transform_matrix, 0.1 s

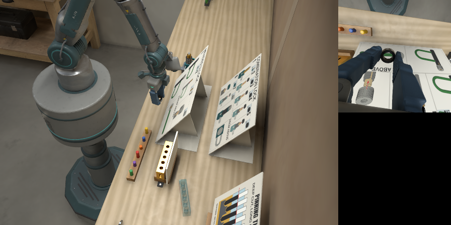R 285 -270 166, 7 4 -100, 89 45 8, 32. Base. Camera -266 -1049 1200, 39 51 -77, 78 -62 -1
matrix: -0.455 0.888 0.071 0.285 0.891 0.453 0.036 -0.270 0.000 0.079 -0.997 0.166; gripper: 0.032
base: 0.000 0.000 0.000

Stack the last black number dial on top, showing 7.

matrix: -0.351 0.932 0.088 0.335 0.936 0.349 0.036 -0.242 0.003 0.095 -0.995 0.170; gripper: 0.021
